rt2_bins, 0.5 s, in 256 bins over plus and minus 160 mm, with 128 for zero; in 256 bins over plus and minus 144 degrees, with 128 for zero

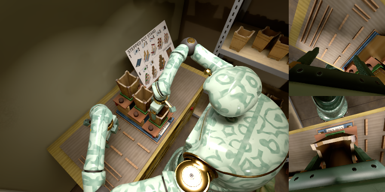R 356 3 989, 0 0 -100, 0 100 0, 90. L 466 261 1004, 0 0 -100, 34 -94 0, 110. Base. Camera 148 371 1739, 37 -44 -82, -79 -61 -3

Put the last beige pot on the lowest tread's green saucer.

0 129 128 127 128 128 128 0 128 128 128 128 128 128 0 128 128 128
